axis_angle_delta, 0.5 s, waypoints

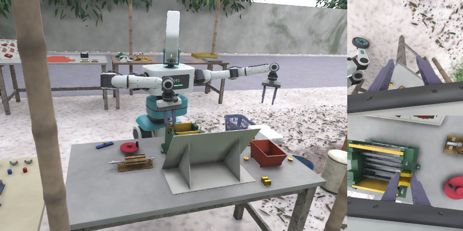R 399 -170 157, 3 11 -99, -22 -97 -11, 29. L 329 693 176, 13 -16 -98, 78 62 0, 60. Base. Camera 1504 -815 748, -80 48 -37, 49 87 5

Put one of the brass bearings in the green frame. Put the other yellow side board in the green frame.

right position: 0.4 0.0 -0.4; rotation: -0.74 0.68 -0.01 7.4; gripper: 0.0
left position: 0.0 0.0 0.0
base: 0.0 0.0 0.0
